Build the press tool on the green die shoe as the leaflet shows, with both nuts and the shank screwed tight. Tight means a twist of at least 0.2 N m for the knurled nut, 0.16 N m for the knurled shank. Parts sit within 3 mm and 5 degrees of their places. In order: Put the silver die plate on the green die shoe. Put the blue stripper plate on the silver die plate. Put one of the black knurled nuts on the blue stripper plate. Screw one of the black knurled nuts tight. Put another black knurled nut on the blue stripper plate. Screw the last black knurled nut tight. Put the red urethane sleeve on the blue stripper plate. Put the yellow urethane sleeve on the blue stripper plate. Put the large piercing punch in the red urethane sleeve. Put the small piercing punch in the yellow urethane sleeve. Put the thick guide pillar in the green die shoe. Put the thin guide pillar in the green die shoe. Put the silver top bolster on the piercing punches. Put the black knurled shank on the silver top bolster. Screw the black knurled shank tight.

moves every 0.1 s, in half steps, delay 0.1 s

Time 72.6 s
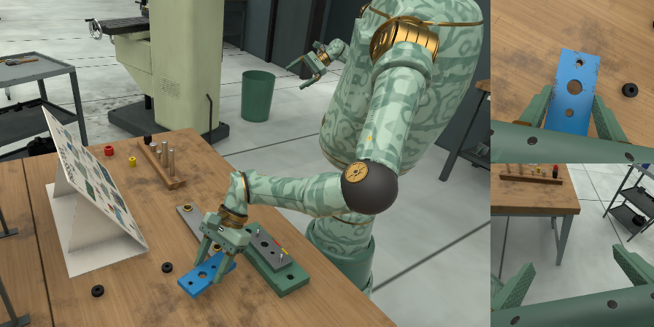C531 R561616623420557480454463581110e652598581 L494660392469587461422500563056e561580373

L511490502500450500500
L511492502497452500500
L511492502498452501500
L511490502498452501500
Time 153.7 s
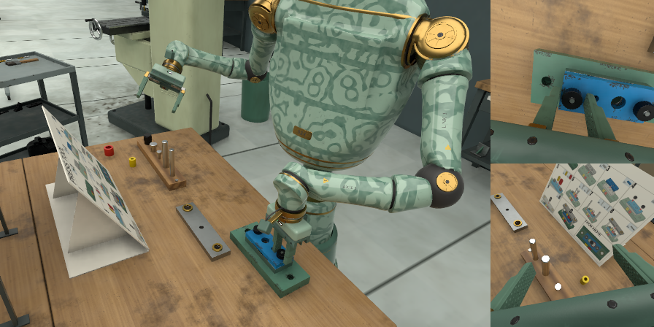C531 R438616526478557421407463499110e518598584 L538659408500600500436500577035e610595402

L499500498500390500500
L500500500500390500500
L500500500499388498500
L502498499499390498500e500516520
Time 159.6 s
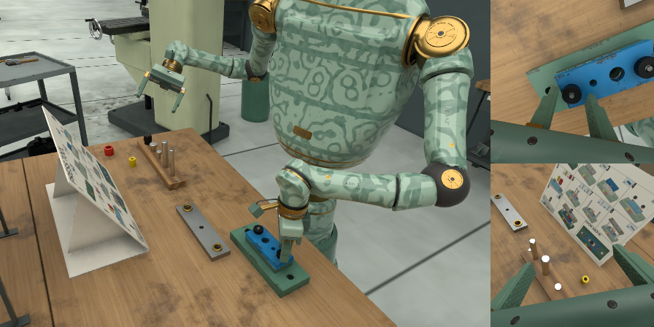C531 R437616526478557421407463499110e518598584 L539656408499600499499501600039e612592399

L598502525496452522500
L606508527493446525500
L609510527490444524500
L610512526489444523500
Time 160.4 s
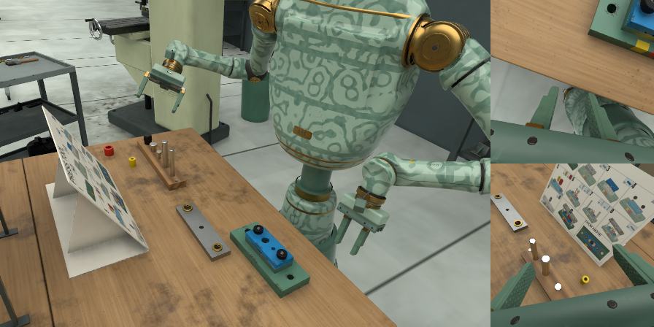C531 R438616526478557421407463499110e518598584 L583658417475593475430501571039e661582410

L564506513487468509500
L543504508491478504500
L524502502494488502500
hold
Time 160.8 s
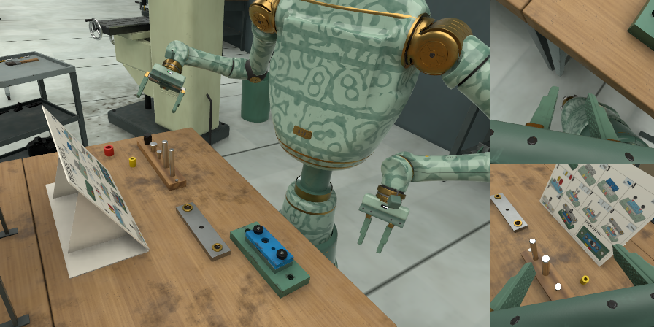C531 R438616526478557421407463499110e518598584 L597660420476589460414500552039e670578417

hold
hold
hold
R498496497498500501500
R493492488492500503500e494500499
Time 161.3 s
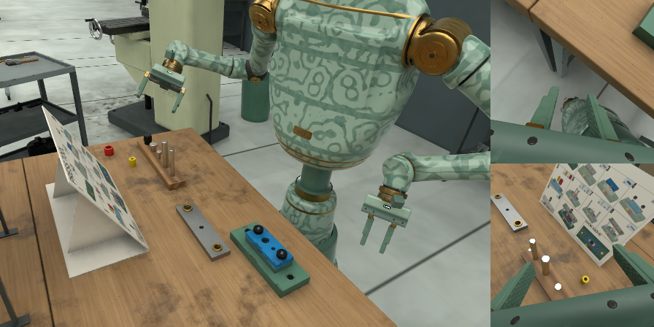C531 R438616526478557421407463499110e518598584 L598660420476588459413500550039e670578417

R486486478488500507500e492500499
R480478470481500509500e486502495
R473470463475500510500e482504493
R465462459472502513500e478502494
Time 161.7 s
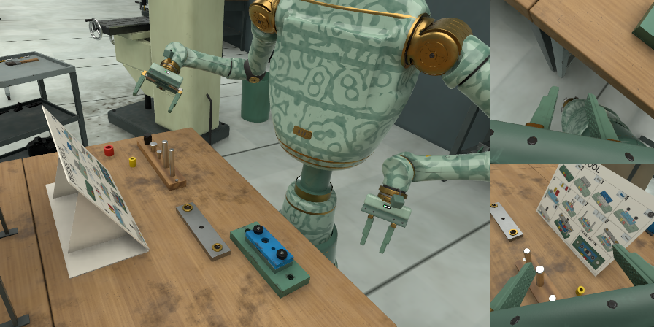C531 R435613521476549416409459502110e517598584 L598660420476588459413500550039e670578417

R458454456468506514500e477502492
R451448457462512513500e475504489
R443444460460516509500e472504488
R435444468458520506500e469502488
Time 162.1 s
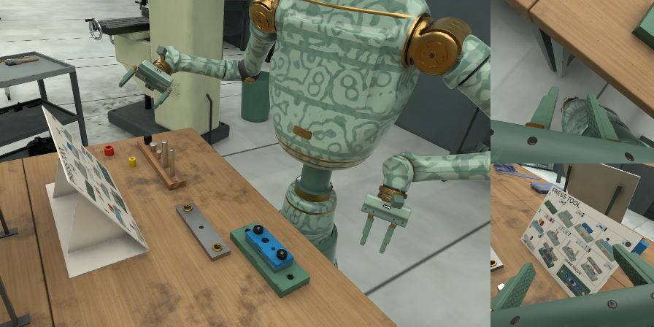C531 R425604512469525408413453517110e511599582 L598660420476588459413500550039e670578417

R425448478457528502500e468500486
R416456490458534496500e468500486
R407468501461538491500e465500486
R402488512465542483500e464498484
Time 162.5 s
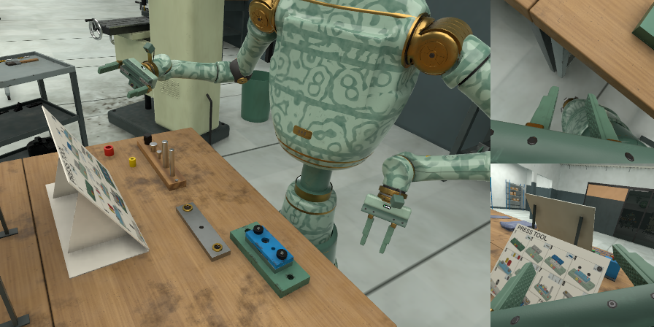C531 R409593507451495413420461547110e503599579 L598660420477588459413500550039e670578417

R402510522470546475500e465496486
R404534531478548469500e465494486
R410560536486548461500e465494486
R422582539491546454500e465492486
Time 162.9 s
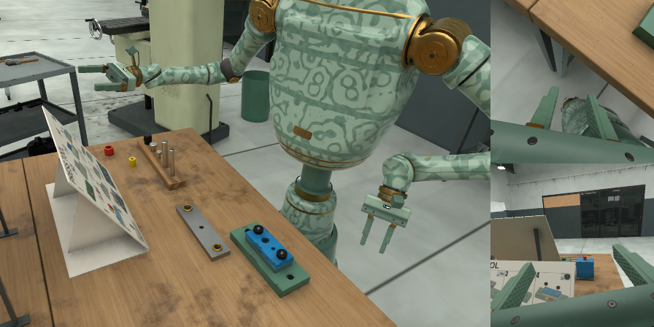C531 R388594511425489435437487576110e495598576 L598660420476588459413500550039e670578417

R439596539498544450500e465488489
R458610538506540446500e466486490
R477614536510534446500e467486489
R493614538513530443500e469486491
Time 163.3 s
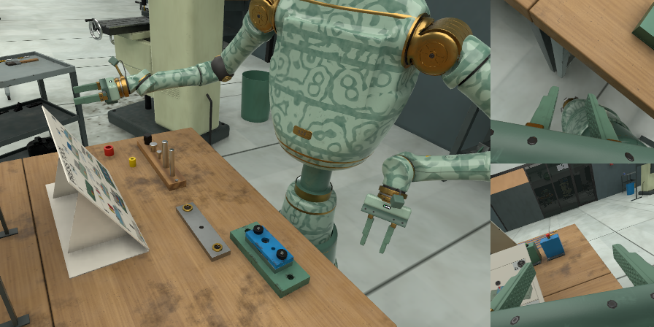C531 R374615519409518462463508593110e487596573 L598660420476588459413500550039e670578417

R510608535516524444500e470484492
R522596531516518447500e474484494
R533584528516514451500e475484493
R538572525516510454500e478486494
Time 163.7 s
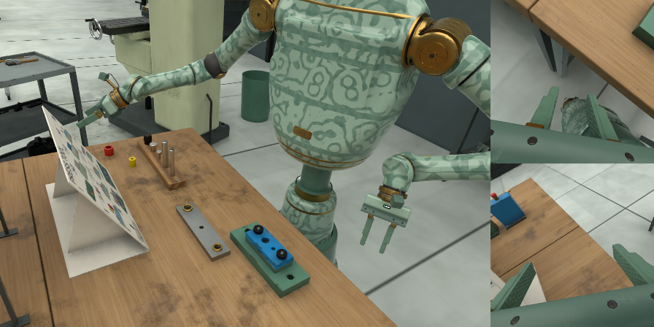C531 R376638526419556482485509598110e481593571 L598660420476588459413500550039e670578417

R538558522513506461500
R536546518510504466500
R531534515509504471500
R524524512507502480500
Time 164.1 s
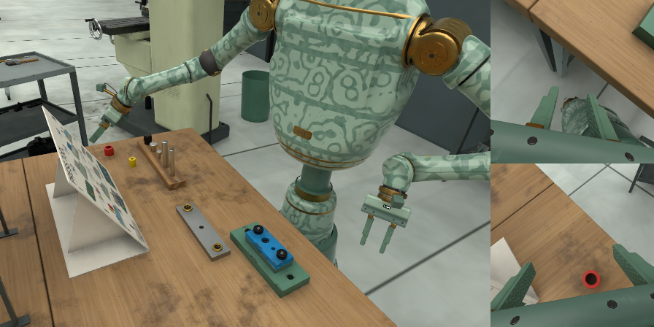C531 R384652531439579493492503600110e477591570 L598660420476588459413500550039e670578417

R518514507505500486500
R510506503503500490500
hold
R500500500500500500500
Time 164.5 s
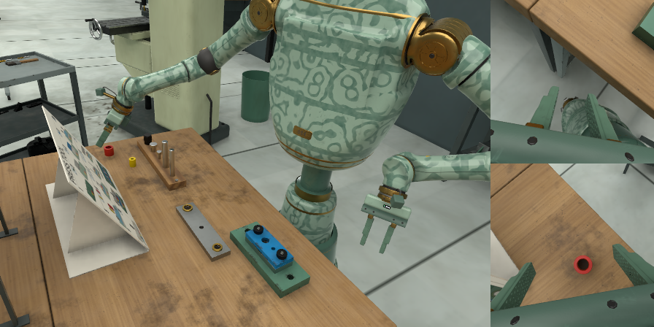C531 R388656532449586496493500600110e476590570 L598660420476588459413500550039e670578417

hold
hold
Re495492504
Re484476512
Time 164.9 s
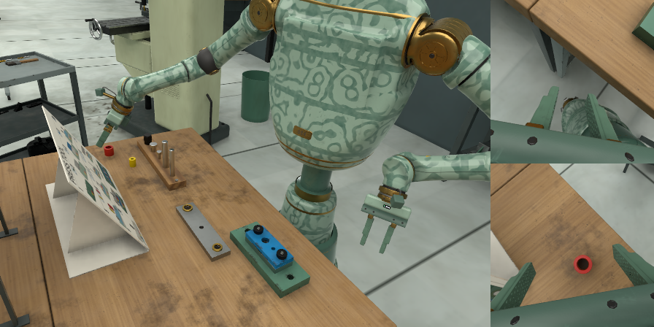C531 R388656532449586496493500600110e476590570 L598660420477588459413500550039e670578417

Re476462518
R500500503e472456516
Re472456513
Re473458507
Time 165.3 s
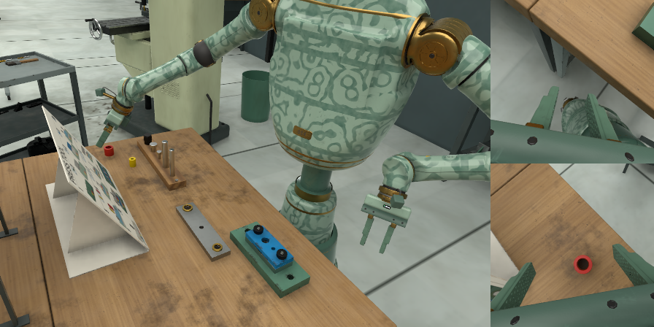C531 R388656532448586496493500600110e471583572 L598660420477588459413500550039e670578417

R501498502
R501498502e492486503
hold
hold
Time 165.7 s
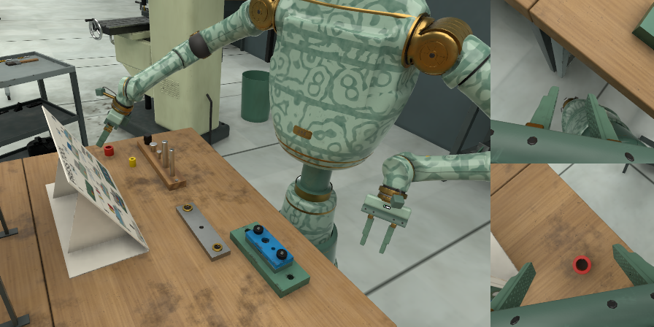C531 R388656532449586496493500600110e468577574 L598660420477588459413500550039e670578417

hold
R501516509500500500460
R505532516500500500460
R505542514500500500460
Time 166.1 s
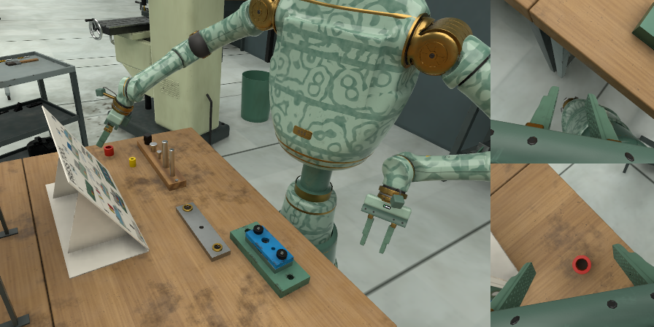C531 R388657533449586496493500600104e468577573 L598660420476588459413500550039e670578417

R503544508500500500474
R501536502
R502524499
R502518499
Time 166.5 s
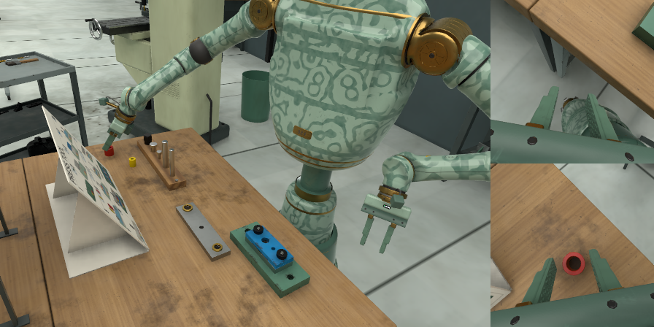C531 R388666535449586496493500600047e469582570 L598660420477588459413500550039e670578417

R500516500 L501500502
hold
hold
hold
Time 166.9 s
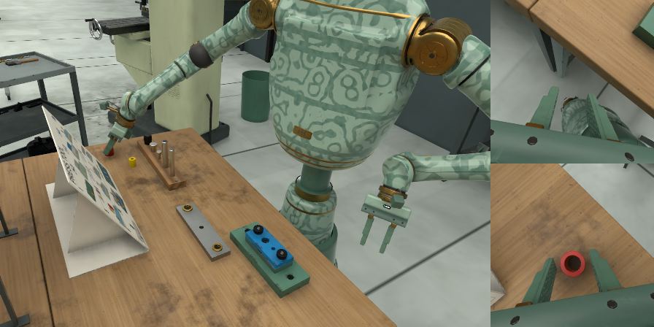C531 R389669535449586496493500600047e470584568 L598660420477588459413500550039e670578417

R500500500500500500482
hold
hold
R501500502500500500497
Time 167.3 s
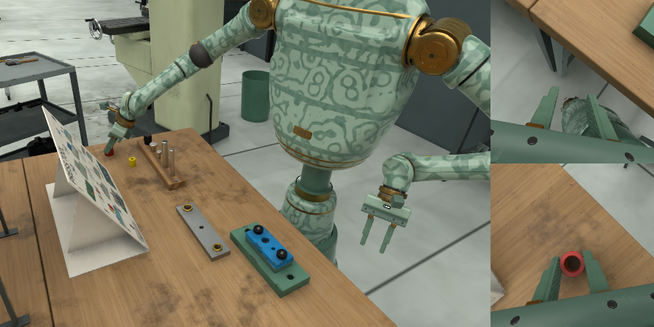C531 R389669535449586496493500600031e470584568 L598660420477588459413500550039e670578417

R501496502
R500478500
R504456495500496500500
R525440480502488499500
